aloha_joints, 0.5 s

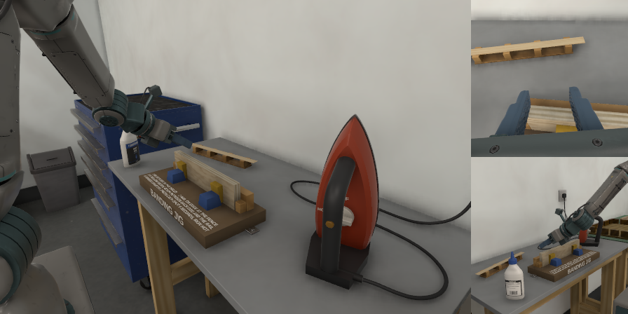R joints 20 9 65 133 -106 35 -57, 497 248 128, 81 13 -57, 16 -99 0, 46. Torso joints 400. Base. Camera 158 -468 364, 56 75 -34, 80 -60 -2
[0.342, 0.149, 1.128, 2.324, -1.845, 0.612, -0.989, 0.42, 0.400, 0.000, 0.000, 0.000]

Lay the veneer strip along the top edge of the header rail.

[0.384, 0.373, 1.061, 2.087, -2.038, 0.321, -1.304, 0.39, 0.399, 0.000, 0.000, 0.000]
